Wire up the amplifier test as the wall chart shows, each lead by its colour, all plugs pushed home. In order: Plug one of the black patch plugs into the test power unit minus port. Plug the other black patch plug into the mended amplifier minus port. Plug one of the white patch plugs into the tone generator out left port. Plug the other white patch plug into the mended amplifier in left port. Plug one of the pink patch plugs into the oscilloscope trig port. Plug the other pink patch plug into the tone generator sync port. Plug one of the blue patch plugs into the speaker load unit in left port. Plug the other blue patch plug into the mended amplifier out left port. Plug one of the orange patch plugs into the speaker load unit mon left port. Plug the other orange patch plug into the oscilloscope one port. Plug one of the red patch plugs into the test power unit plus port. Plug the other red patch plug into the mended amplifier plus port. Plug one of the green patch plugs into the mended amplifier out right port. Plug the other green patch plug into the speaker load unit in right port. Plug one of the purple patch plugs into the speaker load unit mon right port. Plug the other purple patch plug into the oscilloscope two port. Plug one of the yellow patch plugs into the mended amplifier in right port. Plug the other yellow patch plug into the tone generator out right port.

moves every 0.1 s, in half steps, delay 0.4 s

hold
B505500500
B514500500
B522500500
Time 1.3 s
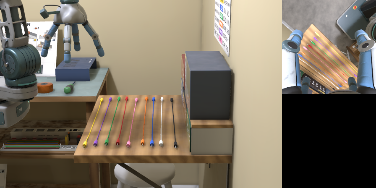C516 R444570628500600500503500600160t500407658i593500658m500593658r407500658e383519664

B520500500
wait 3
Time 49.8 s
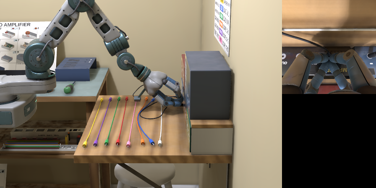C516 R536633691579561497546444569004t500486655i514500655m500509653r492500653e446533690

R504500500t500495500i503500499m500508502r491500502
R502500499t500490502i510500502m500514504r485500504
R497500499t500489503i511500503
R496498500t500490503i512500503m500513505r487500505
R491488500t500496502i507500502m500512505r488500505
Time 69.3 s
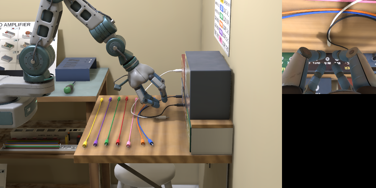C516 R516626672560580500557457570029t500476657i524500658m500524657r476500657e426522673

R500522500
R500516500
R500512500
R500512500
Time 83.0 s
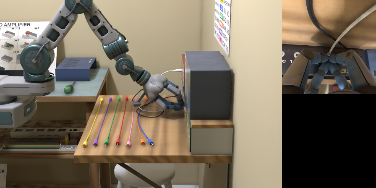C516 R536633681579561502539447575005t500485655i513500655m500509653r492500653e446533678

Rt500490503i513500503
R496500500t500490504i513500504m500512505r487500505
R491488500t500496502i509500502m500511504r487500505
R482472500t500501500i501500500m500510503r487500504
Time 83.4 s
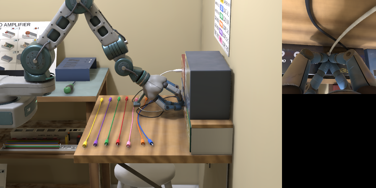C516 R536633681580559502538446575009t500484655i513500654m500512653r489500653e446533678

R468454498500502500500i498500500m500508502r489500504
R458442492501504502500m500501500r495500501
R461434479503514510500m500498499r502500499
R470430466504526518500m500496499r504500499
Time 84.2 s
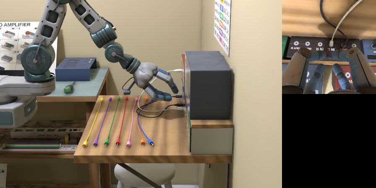C516 R526621678579561499542446573032t500476658i524500658m500527658r472500659e431524678

R474452448504536518500
R474462448504536513500
R474474448502538508500
R474482448502540504500
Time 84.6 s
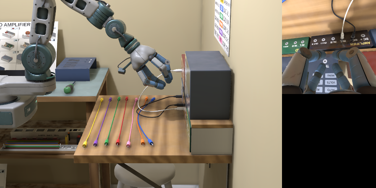C516 R520606668565574484568453556028t500476658i524500658m500524657r475500658e417519680

R472490449501540502500
R471494447498540501500
R472498445498540501500
R472500445500540500500
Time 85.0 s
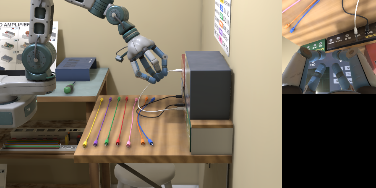C516 R514599657553580471583457535028t500476658i524500658m500524657r475500658e414519681

R472502445500540500500
R473504446498540501500
R472510449498538501500
R474514448500538500500
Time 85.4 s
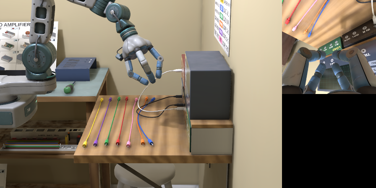C516 R508597647544580459590457512028t500476658i524500658m500524657r475500658e415519682

R472526445500540500500
R471538441498540501500
R470554439498540501500
R470564439500538500500
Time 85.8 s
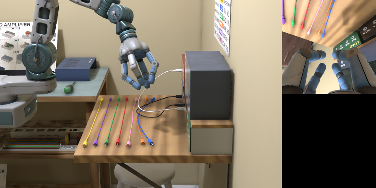C516 R501599634528580447589457483028t500476658i524500658m500524657r475500658e419520682

R471572443500538500500
R473574446500536500500
R481568462500526500500
R488554477500514500500
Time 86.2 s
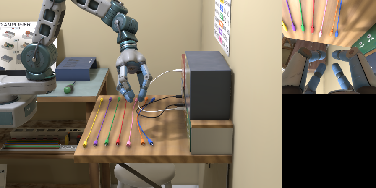C516 R494608621512580441580458458028t500476658i524500658m500524657r475500658e428523680

R494532492499506498500
R498514496
R500504500500500500500
R500500500
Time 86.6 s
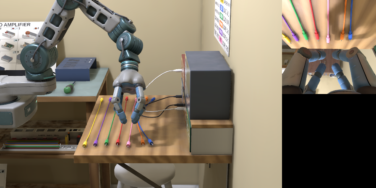C516 R489623611498580440569458441028t500476658i524500658m500524657r475500658e440529674

hold
hold
R500522491
R499544485500498500500
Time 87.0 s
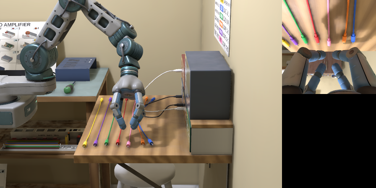C516 R488626611497580440568457440028t500476658i524500658m500524657r475500658e442530673

R500550487
R499542494
R500532500
R500522500
R500516500
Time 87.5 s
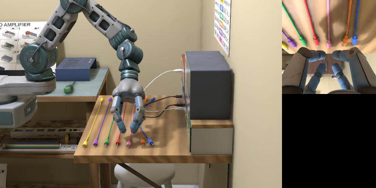C516 R488630609497580440568458441028t500476658i524500658m500524657r475500658e444532671

R500512500
R500510500
R500512500i501500500
Rt500504501i496500501m500495500r506500500
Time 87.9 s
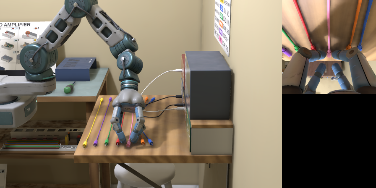C516 R488638608498580440568457441028t500476658i524500658m500524657r475500658e448535669

Rt500503501i497500501
Rt500503501m500495500r506500500
Rt500499500i501500500m500499499r502500499
R501508497t500508496i487500493m500486493r514500492
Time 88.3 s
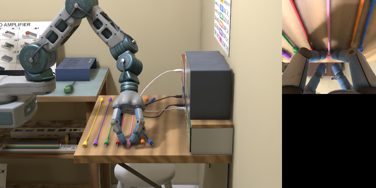C516 R488639608498580440568457441026t500479657i522500657m500524657r475500658e449536669

Rt500516491i475500485m500475485r525500484
Rt500518489i472500482m500473482r527500482
Rt500517490i473500483m500480487r520500487
Rt500519489i470500480m500477484r523500484
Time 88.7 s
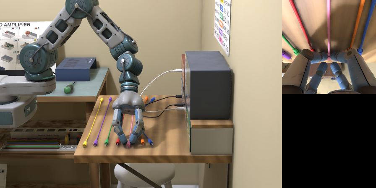C516 R488639609498580440568457441017t500482657i518500657m500519657r481500658e449536669

Rt500520488i470500478m500475481r525500481
Ri469500477m500474480
Rt500520487r526500480
hold
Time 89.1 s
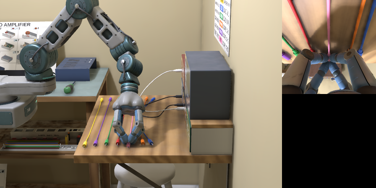C516 R488640609498580440568457441004t500486655i515500655m500509652r491500652e449536669

hold
R499502498
R499494498
R499484498
R499474498t500518489i471500480m500477483r523500483
R500470500t500513493i478500487m500484490r516500490
R500466500t500508496i486500492m500492495r508500495
R500464500t500507497i488500493m500493496r507500496
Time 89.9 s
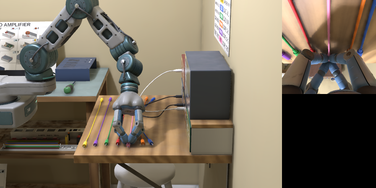C516 R488639608498580440569458441003t500487654i513500654m500509652r492500652e449536669

R500472500
R502486499
R502496499
R500498500
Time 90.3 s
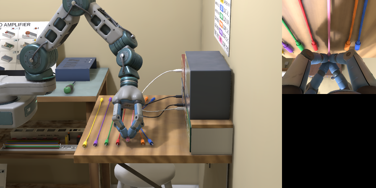C516 R488633608498580440568457441004t500486655i513500655m500509653r491500652e445533670

hold
hold
hold
hold
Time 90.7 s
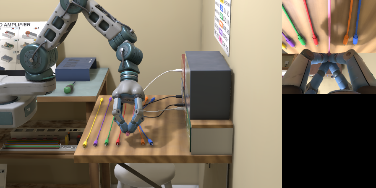C516 R488629608498580440568457441005t500486655i513500655m500510653r491500653e444532670

hold
hold
hold
hold
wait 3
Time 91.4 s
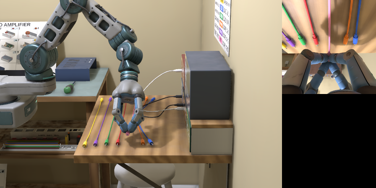C516 R488629608498580440568457441005t500486655i513500654m500510653r491500653e444532671

hold
R500472496
R499446485500498500500
R497432463500490500500
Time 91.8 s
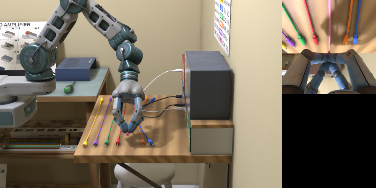C516 R488629608498580440568457441005t500486655i513500654m500510653r491500653e444532671

R496432442500482500500
R494430425500478500500t500509495i486500492m500490494r510500494
R494426420500476500500t500512493i482500489m500486491r514500491
R495416431496480500500t500514492i478500486m500483489r517500489
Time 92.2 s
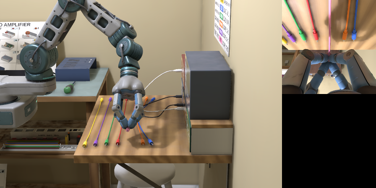C516 R488624607498580440569457441005t500486655i513500654m500510653r491500653e441530670

R496406448490484498500t500517490i475500483m500479486r520500486
R499398471487490497500t500519488i472500480m500476483r523500483
R498396483487494496500t500521486i469500476m500474480r526500480
R499408489487496497500m500474480
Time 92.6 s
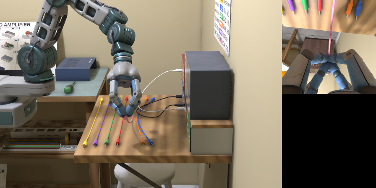C516 R487609593507580440577458452005t500486655i513500654m500510653r491500652e431525664

R499424494488496499500
R501446497493498499500
R502466499495498498500t500519488i471500479m500477483r523500483
R505488511500494500500t500514492i479500486m500484489r516500490
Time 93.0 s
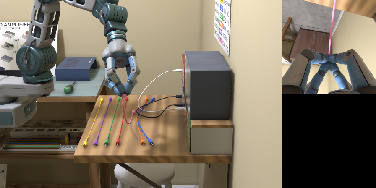C516 R487588585514575435580453463004t500486655i513500654m500509652r492500652e422521664

R511502526505488502500t500509495i486500492m500491495r508500495
R518514545511478504500t500508496i488500493m500493496r507500496
R522522558514470506500
R524526566515468508500t500509495i486500492m500490494r510500494
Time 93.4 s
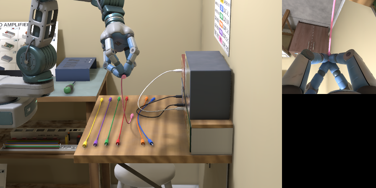C516 R487575584516571432580450467004t500486655i513500654m500509652r492500652e420521666

R527526567515466508500t500512494i482500489m500486491r514500492
R529528571512464505500t500514492i478500486m500482489r517500489
R528530573509462504500t500517490i475500483m500479486r520500486
R529530577506462504500t500519488i471500480m500476483r523500483
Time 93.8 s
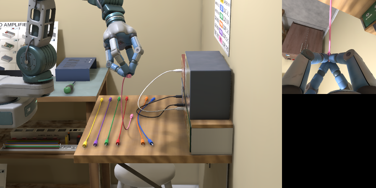C516 R491578593524576439586454477005t500486655i513500655m500510653r491500653e416520668

R532530578504462503500t500521486i468500476m500473479r526500479
R529530577504460503500r526500480
R529530577504460503500
R529530575504462503500
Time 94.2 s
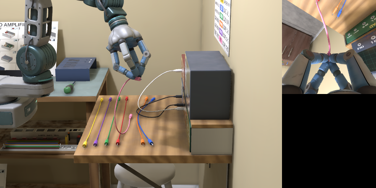C516 R497584608534582453591460496005t500486655i513500655m500509653r491500652e412519669

R531532576504462503500
R531530576504462503500t500519488i471500479m500477482r523500483
R531530576504462503500t500520487i470500478m500475481r524500482
R531530576502460504500t500521486i468500476m500474480r525500480
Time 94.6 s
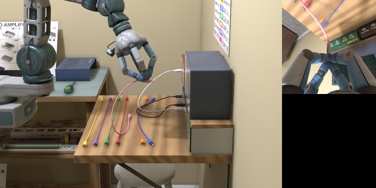C516 R504590625544583466590462521004t500486655i513500655m500509653r492500652e410519671

R531530576502460504500t500519488i471500479m500477483r522500483
R532530573502462504500t500521486i468500476m500474480r525500480
R534530568501464502500
R537526551503472501500t500519488i471500479m500477483r523500483
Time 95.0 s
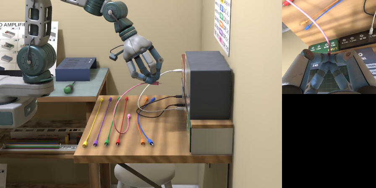C516 R511597641549585480582463544004t500486655i513500655m500509652r492500652e413519671

R538522530503484501500t500520487i470500478m500475481r524500482
R538518514500492500500t500521486i468500476m500474480r525500480
R536514509t500519488i471500479m500476482r523500483
R524508504t500514492i478500486m500484489r516500490
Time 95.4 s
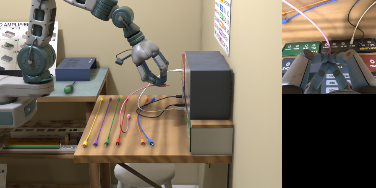C516 R518604657550586495567465565004t500486655i513500655m500509652r492500652e419520670

R511504499t500509496i486500492m500491495r508500496
R502500499t500508496i487500493m500493496r507500496
hold
hold
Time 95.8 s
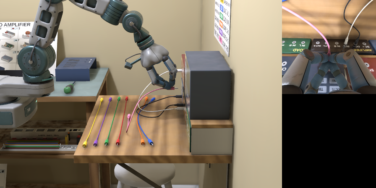C516 R526608662550587499562465570004t500486655i513500655m500509652r492500652e428523670

hold
hold
R509500500501498502500
R516500501502496504500
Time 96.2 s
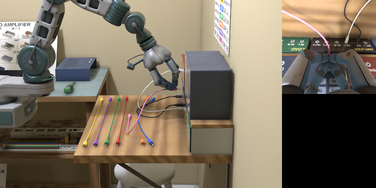C516 R528608662550587499562465570005t500486655i513500655m500510653r491500653e429523670

R518500500
R513498500
R509500500
R508500498
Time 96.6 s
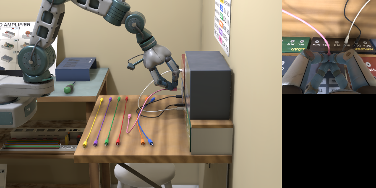C516 R528608662550587500562465571006t500486655i513500655m500510653r491500653e430524670

R508500498
R509500500
R509500500
R509498500
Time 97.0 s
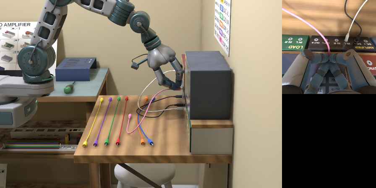C516 R531608662549587501561465571006t500486655i513500655m500510653r491500653e433525669

Rt500510494i483500490m500487492r512500492
Rt500513493i480500487m500484490r515500490
Rt500515491i476500484m500480487r519500487
Rt500518489i473500481m500477484r522500484
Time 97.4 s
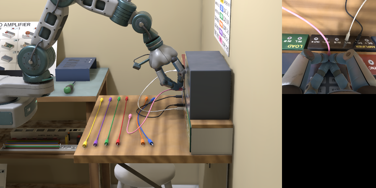C516 R533609662548588501561465571006t500486655i513500655m500510653r491500653e434526669

Rt500520487i470500477m500475480r524500481
Rt500521486i468500476m500473479r526500480
hold
hold
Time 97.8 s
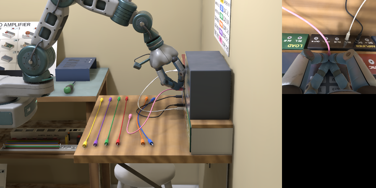C516 R533608662548588501561465571005t500486655i513500655m500510653r491500652e434526669

hold
R507498501498500496500
R511496499498500492500
R513494500499500480500
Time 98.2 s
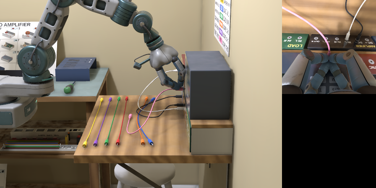C516 R533608662548588501561465571004t500486655i513500655m500509653r492500652e435526669

R513494500500500469500
R513496500499500462500
R516496501498498461500
R518498500498498461500
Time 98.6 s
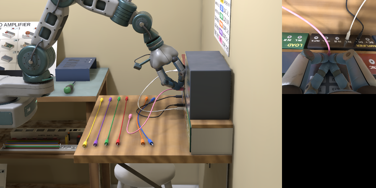C516 R534608662550587500561465571004t500486655i513500655m500509653r492500652e434526669

R522496500498500461500
R524496499500500473500
hold
hold
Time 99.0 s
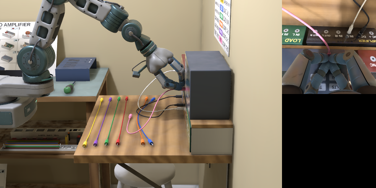C516 R535608662568574500552453572004t500486655i513500655m500509653r492500652e429523669

hold
hold
R513498500t500519488i471500479m500477483r522500483
R506500499t500509495i485500490m500491493r508500494
